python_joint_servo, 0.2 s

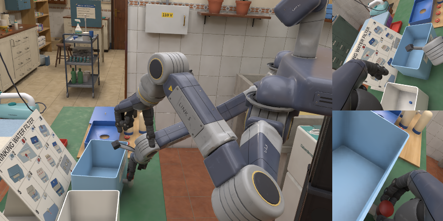R joints -27 58 -59 39 10 -95 128, 550 85 64, 19 9 -98, 46 -89 0, 20, tips 16 31 124, 23 66 125, 7 65 124, -10 43 56, -22 42 51. L joints 88 87 -53 111 98 -88 5, 393 328 387, 0 0 -100, -94 34 0, 96, tips 15 12 123, 24 -105 124, 6 -106 125, -10 -40 66, -22 -39 60. Torso joints 652. Base. Camera 50 946 740, 36 -86 -37, -91 -41 6
right.servo_j([-0.480, 1.021, -1.028, 0.688, 0.181, -1.663, 2.242])
right.gripper.move(0.020)
right.move_thumb(0.016, 0.031, 0.124)
right.move_index(0.023, 0.066, 0.125)
right.move_middle(0.007, 0.065, 0.124)
right.move_ring(-0.010, 0.043, 0.056)
right.move_little(-0.022, 0.042, 0.051)
left.servo_j([1.531, 1.525, -0.933, 1.946, 1.716, -1.532, 0.095])
left.gripper.move(0.096)
left.move_thumb(0.015, 0.012, 0.123)
left.move_index(0.024, -0.105, 0.124)
left.move_middle(0.006, -0.106, 0.125)
left.move_ring(-0.010, -0.040, 0.066)
left.move_little(-0.022, -0.039, 0.060)
torso.move(0.652)
base.move(0.000, 0.000, 0.000)

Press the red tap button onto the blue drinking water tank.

right.servo_j([-0.497, 1.017, -1.025, 0.644, 0.184, -1.631, 2.246])
right.gripper.move(0.004)
right.move_thumb(0.018, 0.053, 0.116)
right.move_index(0.022, 0.056, 0.122)
right.move_middle(0.006, 0.055, 0.120)
left.servo_j([1.525, 1.526, -0.937, 1.938, 1.713, -1.531, 0.093])
left.move_ring(-0.010, -0.041, 0.066)
left.move_little(-0.021, -0.039, 0.059)
